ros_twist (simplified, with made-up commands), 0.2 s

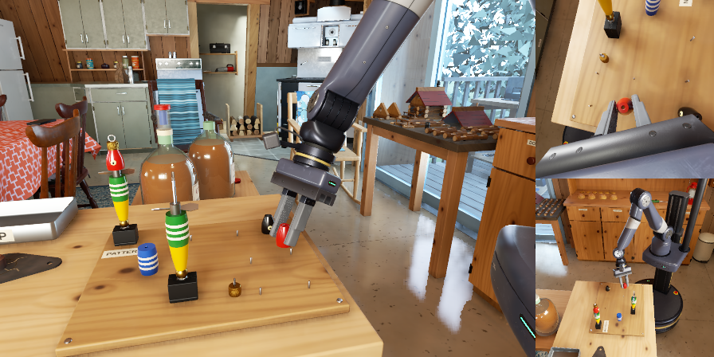R 478 -55 52, 27 37 -89, 81 -59 0, 28. Camera 355 448 320, 27 -91 -31, -96 -29 0

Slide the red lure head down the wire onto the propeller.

twist: {linear: {x: 0.076, y: 0.087, z: 0.181}, angular: {x: -0.01, y: 0.00, z: -0.41}}
gripper: {position: 0.000}
